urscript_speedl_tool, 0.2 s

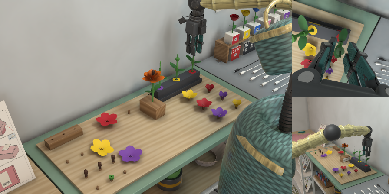R 223 937 1744, -1 100 0, 76 1 65, 28. Base. Camera 1126, 0 57 82, 100 0 0

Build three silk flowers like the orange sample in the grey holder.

speedl(in_tool([-0.004, 0.001, -0.096, 0.00, 0.00, 0.00]), a=5)
rq_move(192)
set_base([0.000, 0.000, 0.00])
